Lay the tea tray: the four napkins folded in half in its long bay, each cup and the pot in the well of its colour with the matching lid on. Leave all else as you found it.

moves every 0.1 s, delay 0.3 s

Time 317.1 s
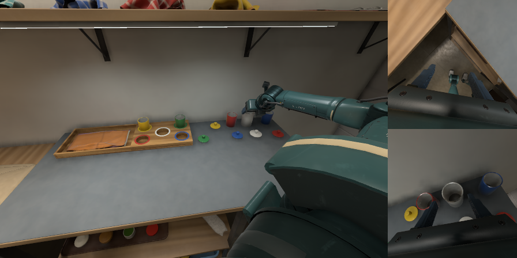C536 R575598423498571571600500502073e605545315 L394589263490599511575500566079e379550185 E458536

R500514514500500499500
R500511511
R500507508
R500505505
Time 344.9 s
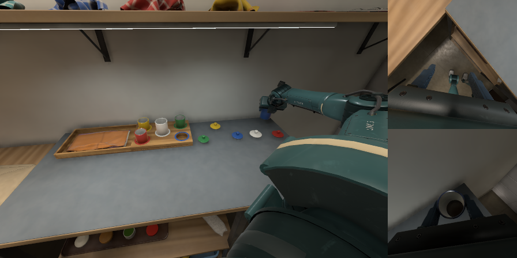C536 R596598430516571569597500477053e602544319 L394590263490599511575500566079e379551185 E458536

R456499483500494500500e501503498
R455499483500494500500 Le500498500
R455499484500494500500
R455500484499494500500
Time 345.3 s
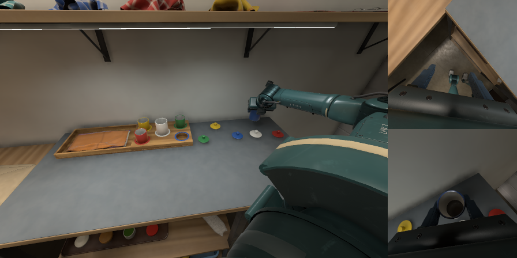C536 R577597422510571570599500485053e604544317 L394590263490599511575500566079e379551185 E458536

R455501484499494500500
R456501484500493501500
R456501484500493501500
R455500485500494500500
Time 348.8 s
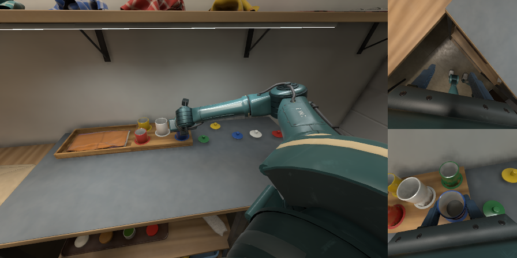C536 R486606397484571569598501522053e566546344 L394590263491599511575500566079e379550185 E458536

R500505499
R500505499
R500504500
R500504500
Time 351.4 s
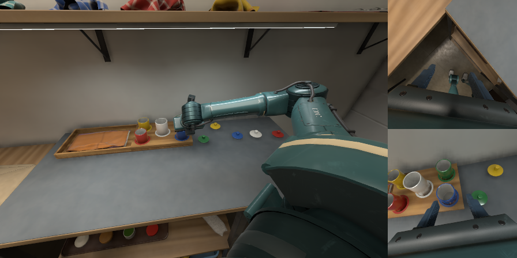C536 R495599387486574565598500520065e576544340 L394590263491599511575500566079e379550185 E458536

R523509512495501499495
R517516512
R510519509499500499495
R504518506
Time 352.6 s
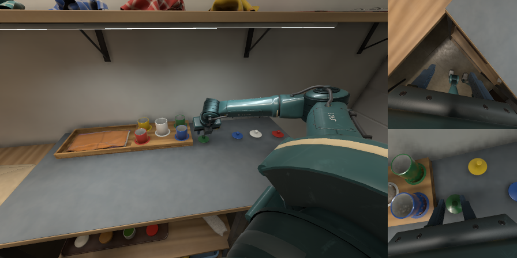C536 R512610396490584554598500518035e584545335 L394590263491599511575500566079e379550185 E458536

R500508500500500500500e498499502
R500510500e497498502
R500509501
R501508500
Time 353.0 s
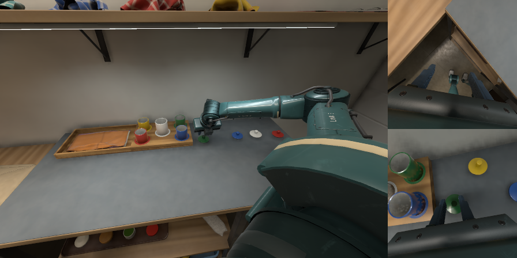C536 R513611396490584554598500518030e585546335 L394590263490599511575500566079e379550185 E458536

R501505500
R500503500500500500497
R500502500
hold
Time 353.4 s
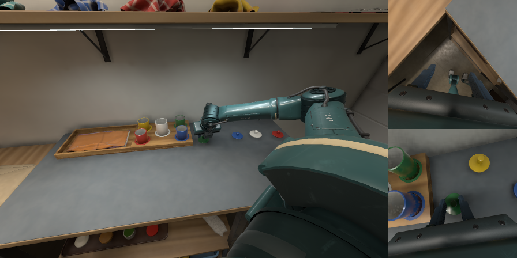C536 R513615396490584554598500518030e583546336 L394590263491599511575500566079e379550185 E458536

R500500500
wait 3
R500500500500500500494
hold
R500500500500500500494
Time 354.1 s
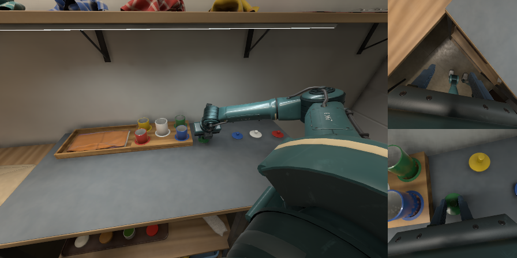C536 R513616396490584554598500518027e583546336 L394590263491599511575500566079e379551185 E458536

hold
R500500500500500500494
hold
hold
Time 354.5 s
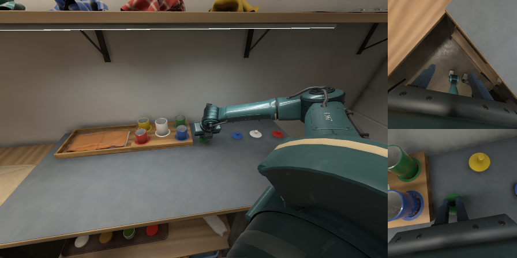C536 R513616396490584554598500518016e583546336 L394590263491599511575500566079e379550185 E458536

hold
R500500500500500500495
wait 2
R499493500
R499486500500499500500
R499479501
R499474502500499500500
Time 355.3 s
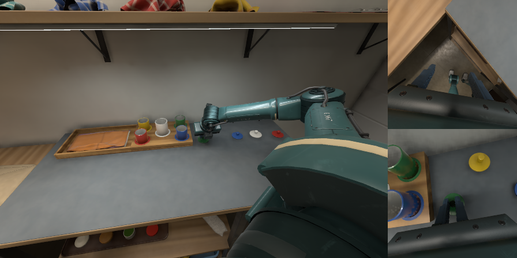C536 R513615396490584554598500518015e583546336 L394590263491599511575500566079e379550185 E458536

R497471505500499500500
R494473507500498500500
R490476511500498500500
R487480515500498500500
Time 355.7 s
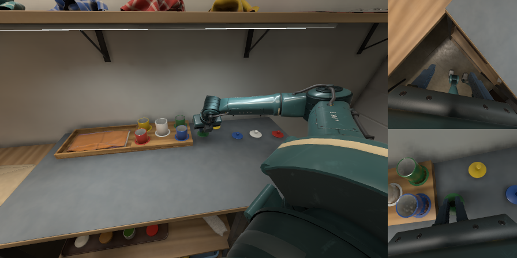C536 R512604397489584554598500520015e585544335 L394590263491599511575500566079e379551185 E458536

R484483518500498500500
R483486519500498500500
R482491521500497500500e478493510
R482496522500497500500
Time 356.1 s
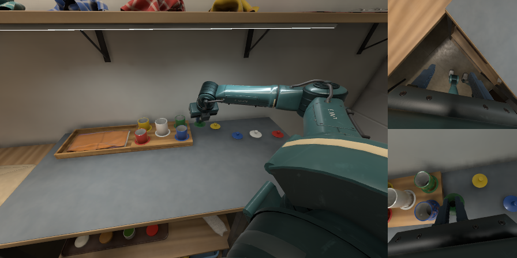C536 R507595403487584553597500523015e580543338 L394590263490599511575500566079e379551185 E458536

R485499519501498500500
R489501515501498500500
R492501511
R494501507500499500500
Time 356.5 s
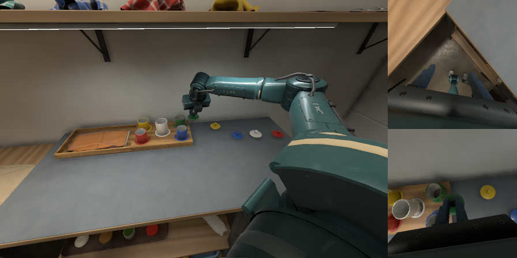C536 R499592412486584553596500527015e571540343 L394590263490599511575500566079e379550185 E458536

R497501504
hold
hold
hold
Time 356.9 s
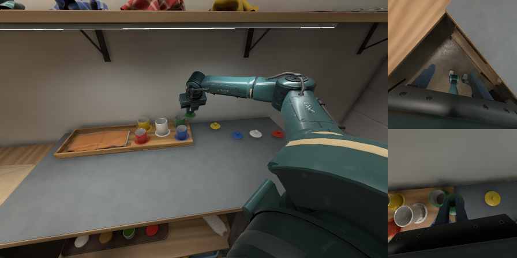C536 R496593416485584553596500528015e567541344 L394590263490599511575500566079e379550185 E458536

R494500501
R488500503
R481500505
R477501507
R478503506
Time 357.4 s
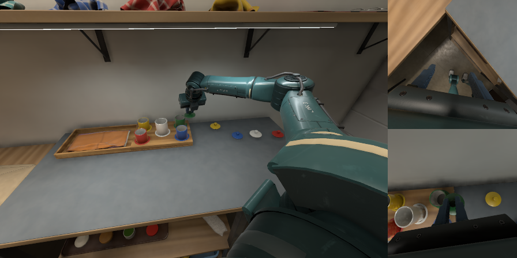C536 R494593416485584553596500528015e564541345 L394590263490599511575500566079e379550185 E458536

R483504504
R490505502
R495505501
R498504501
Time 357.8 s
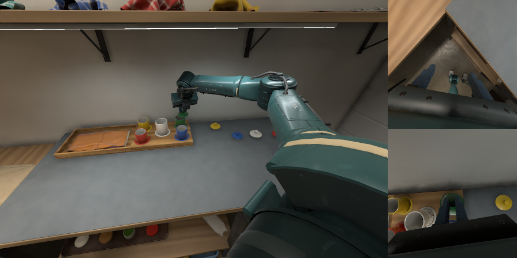C536 R485594419485584552596500528015e555541347 L394590263490599511575500566079e379550185 E458536

hold
hold
hold
R500501500
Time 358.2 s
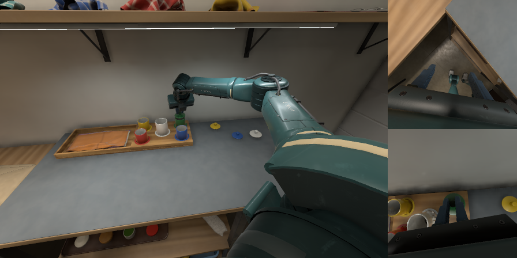C536 R483596419485584553596500528015e553542347 L394590263490599511575500566079e379550185 E458536

R500503500
R500505500
R500505500
hold
hold
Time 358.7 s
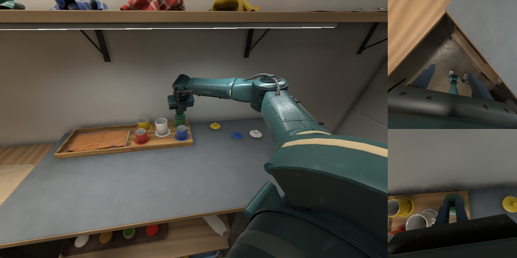C536 R483597419485584553596500528015e553542347 L394590263491599511575500566079e379550185 E458536

hold
R500500500
R500501500
R500502500
R500502500
hold
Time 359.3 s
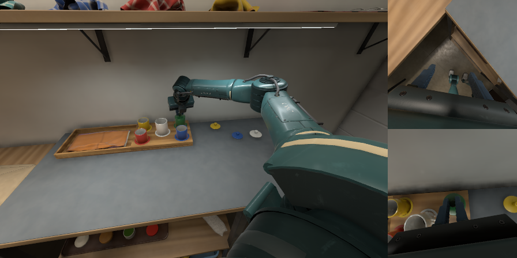C536 R483598419485584553596500528015e553543347 L394590263491599511575500566079e379550185 E458536

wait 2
R500501500
R500502500
R500503500
R500504500
R500504500499500500500
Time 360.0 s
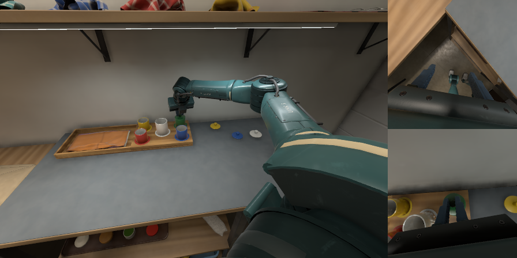C536 R483599419485583553596500528015e553543348 L394590263490599511575500566079e379550185 E458536

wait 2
R500502500
R500501500499500500513
R500500500
hold
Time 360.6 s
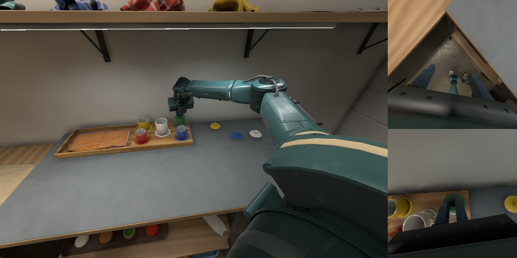C536 R483599419485584553596500528015e553543348 L394590263490599511575500566079e379550185 E458536

hold
hold
hold
R500492500
R502484500500500500503
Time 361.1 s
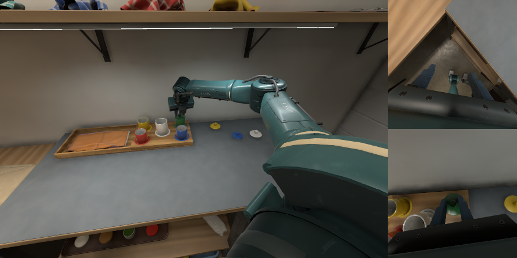C536 R483599419485584552596500528028e553543347 L394590263491599511575500566079e379550185 E458536

R511484500500501500500
R521488501500502500500
R530493503500503500500
R536498503500503500503
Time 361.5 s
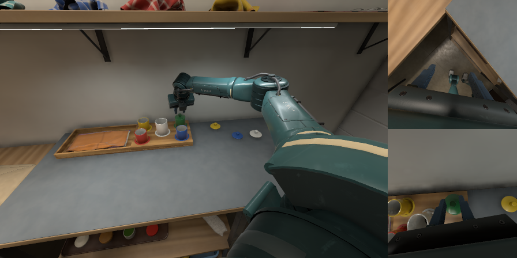C536 R485594419485584552596500528031e555541347 L394590263491599511575500566079e379550185 E458536

R538501503500503500500
R538502503500504500500
R537503503500505500500
R537505503500505500500
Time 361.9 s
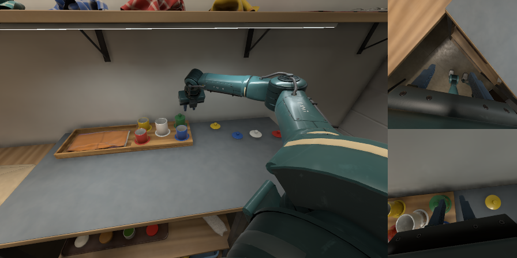C536 R498592420487584553597500524034e563541345 L394590263491599511575500566079e379550185 E458536

R536510504500505500500
R534515504500506500500
R531521503500505500500
R527524503500504500500e510503496
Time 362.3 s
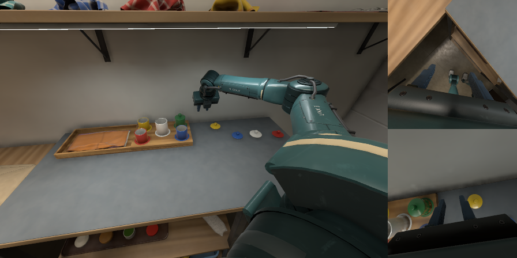C536 R516594422491584554599500516034e576543340 L394590263491599511575500566079e379550185 E458536

R519524502e506501497
R510521501500501500500
R505516501
R502512500
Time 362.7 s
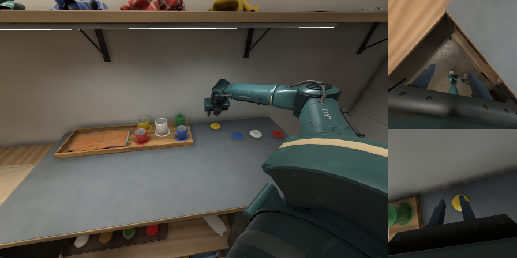C536 R528604423494584554599501510034e580544338 L394590263491599511575500566079e379550185 E458536

R501506500
R500502500
hold
hold
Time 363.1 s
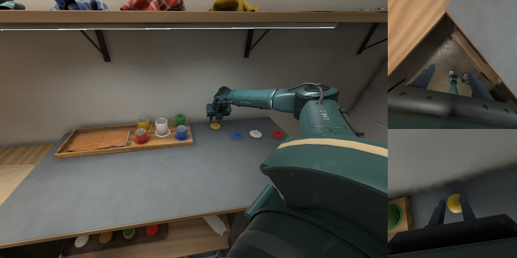C536 R529610424494584554600500509034e580545338 L394590263491599511575500566079e379550185 E458536

R501502500
R501505500500500500497
R502509501
R502510501500500500496
R502509501
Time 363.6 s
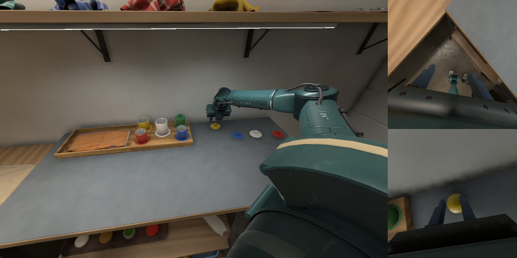C536 R530610424494584554600500510034e580545338 L394590263491599511575500566079e379550185 E458536

R502507501
R501505500
R501504500
hold
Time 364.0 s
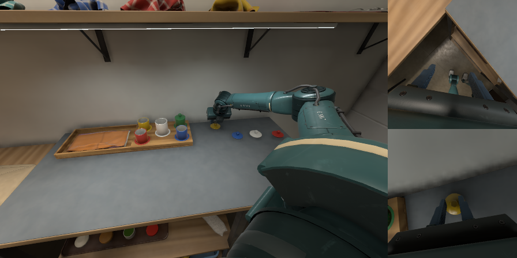C536 R530615424495584554600500509029e579546338 L394590263491599511575500566079e379550185 E458536

R500501500
hold
hold
R500500500500500499494
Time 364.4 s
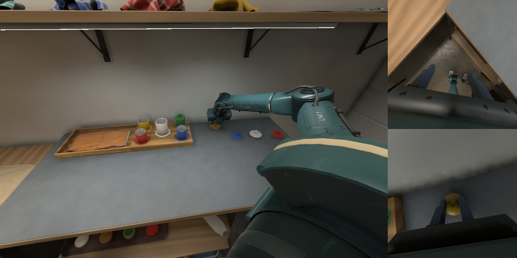C536 R531616424494584554600500509029e579547338 L394590263491599511575500566079e379550185 E458536

hold
R500500500500500500494
hold
R500500500500500500494
hold
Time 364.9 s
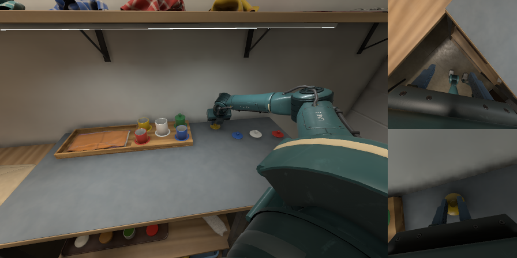C536 R531616424495584554600500510019e579547339 L394590263491599511575500566079e379550185 E458536

R500500500500500500494
hold
hold
hold
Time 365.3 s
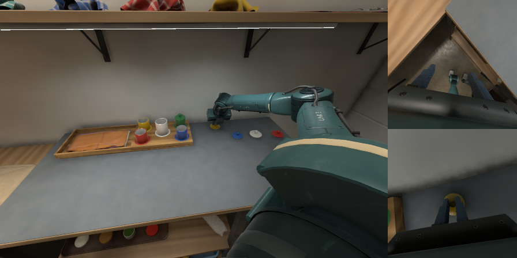C536 R531616424495584554600500509015e579547339 L394590263491599511575500566079e379550185 E458536

R500491500
R499480499
R497469498500499500500
R494462497500498500500
R485464495499496500500
R476469494499495500500
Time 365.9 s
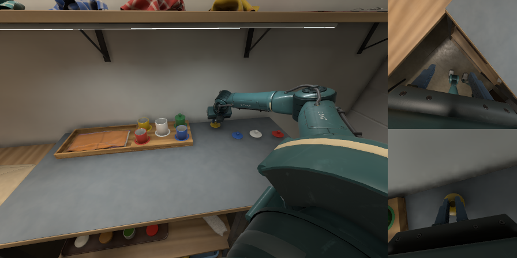C536 R530610424495584554600500510015e581545338 L394590263491599511575500566079e379550185 E458536

R468475493500495500500
R463479492500495500500
R461483492500494500500e482491508
R460487492500494501500
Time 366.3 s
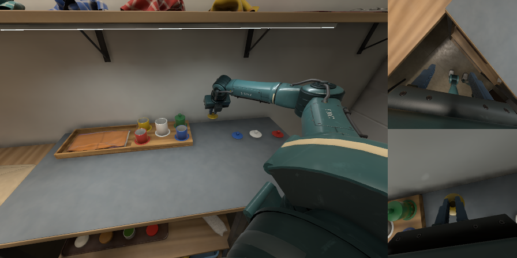C536 R523595422492584553599500516015e579542339 L394590263490599511575500566079e379550185 E458536

R459491493500494501500
R458496494500494500500
R457498494500493500500
R457498494500493500500
